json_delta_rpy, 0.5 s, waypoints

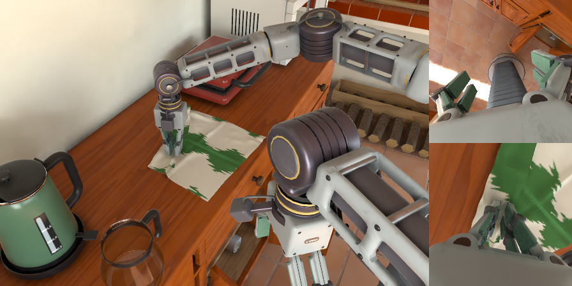R 587 -633 19, -1 0 -100, -91 42 1, 12. L 505 -56 244, 0 0 -100, 0 -100 0, 112. Camera 684 208 732, -20 -74 -64, -97 25 0

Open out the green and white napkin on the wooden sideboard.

{"right": {"position": {"x": 0.7, "y": -0.5, "z": -1.2}, "rotation": {"roll": -0.5, "pitch": -0.1, "yaw": -0.3}, "grip": 0.06}, "left": {"position": {"x": -0.1, "y": -0.1, "z": 0.0}, "rotation": {"roll": -0.1, "pitch": -0.1, "yaw": 0.0}}}
